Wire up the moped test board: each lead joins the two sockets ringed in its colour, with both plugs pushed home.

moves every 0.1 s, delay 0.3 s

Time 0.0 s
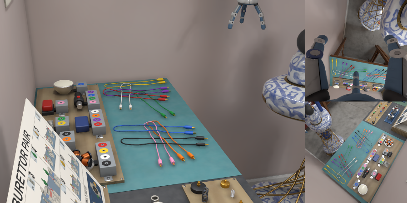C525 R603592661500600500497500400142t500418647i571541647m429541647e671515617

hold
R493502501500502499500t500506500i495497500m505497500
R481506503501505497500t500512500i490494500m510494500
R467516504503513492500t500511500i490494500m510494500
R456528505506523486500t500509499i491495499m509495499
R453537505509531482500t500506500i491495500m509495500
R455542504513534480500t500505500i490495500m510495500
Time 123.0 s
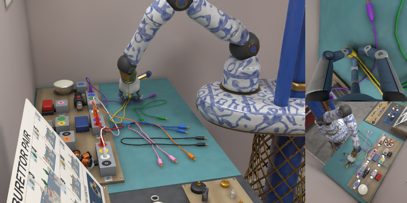C525 R478664623501579561498561421020t500480647i517504645m484504644e524550568

Ri495503502m520494488
Ri481495491m520494488
R500504502i479496487m517494486
Rt500499500i477501487m517494485
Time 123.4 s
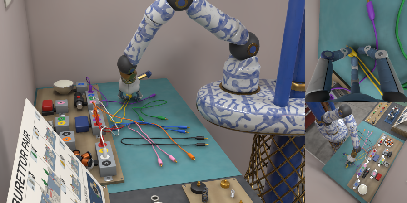C525 R478665623501579561498561421015t500474647i513502644m493500641e524551568

Ri476503486m518496485
Rm518497485
hold
hold
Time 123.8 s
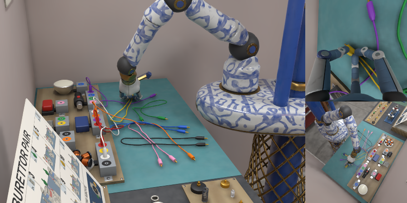C525 R478666624501579561498562421011t500472647i510499641m498498636e523551568

hold
R500495500
R501489501
R508488506
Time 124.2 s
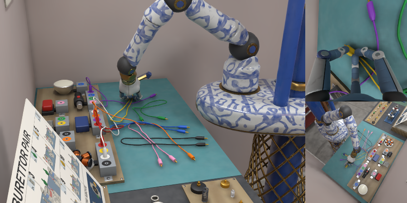C525 R478666624501579562498562421011t500472647i510499641m498498636e523551568

R514490510
R511494508
Ri477502486
R501500500
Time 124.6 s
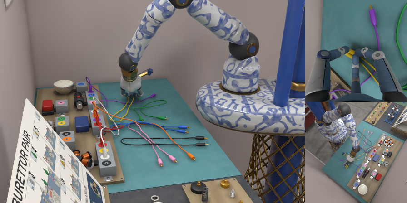C525 R481662626501579561498561421010t500472647i509500641m498499636e526547569

hold
hold
R502504500
R503507500
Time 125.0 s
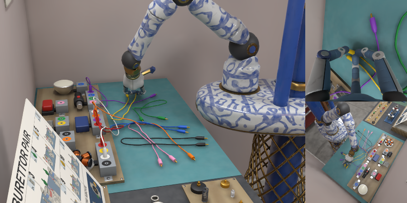C525 R482661627501579561498561421010t500472647i509500641m498499636e527546569

R503508500
R502507500
R501505500
hold
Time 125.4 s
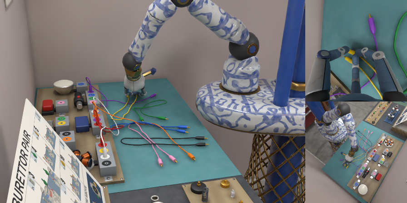C525 R483663627501579562498562421010t500472647i509500641m498499636e526548568

hold
hold
Rt500502500i509505499m487508505
hold
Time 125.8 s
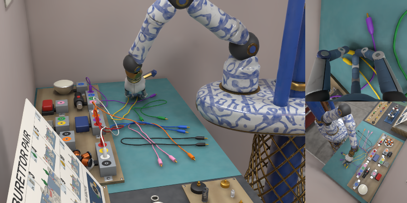C525 R484665627501579562498562421010t500472647i509500641m498499636e525549568

Ri509505499m485508507
Ri511506501m483508506
Ri505505504m489506505
Ri501503504m491507506
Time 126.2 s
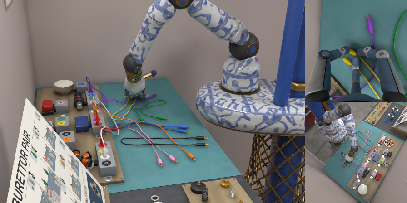C525 R484665627501579562498562421022t500474647i516505640m487506640e525549568

Ri498501504m495508505
Ri496502503m497509505
Ri496503503m497511505
Ri497505504m497513505
